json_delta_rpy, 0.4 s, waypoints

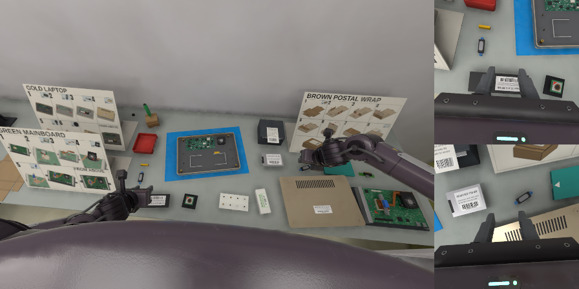R 489 -330 137, 34 -3 -94, -10 -100 0, 40. L 313 302 139, 56 5 -82, 9 -100 0, 40. Base. Camera 122 6 813, 52 5 -85, 9 -100 0

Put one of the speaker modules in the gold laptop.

{"right": {"position": {"x": 0.8, "y": 0.3, "z": -0.1}, "rotation": {"roll": 0.0, "pitch": 0.1, "yaw": 0.0}}, "left": {"position": {"x": 51.3, "y": 97.0, "z": -84.7}, "rotation": {"roll": 0.1, "pitch": -1.0, "yaw": 4.0}, "grip": 0.29}}
